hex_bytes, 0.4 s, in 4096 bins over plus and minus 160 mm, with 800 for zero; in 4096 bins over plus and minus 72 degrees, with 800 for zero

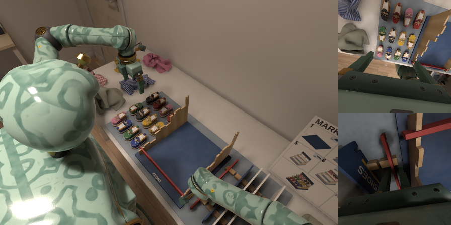R 132 760 234, 20 96 18, -66 -1 75, 23. L -165 520 614, 0 100 1, 66 0 -75, 110. Base. Camera 799, -2 76 65, 100 2 0

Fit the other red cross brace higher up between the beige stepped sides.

8037FD800800800800FFF800800800800800800000800800800
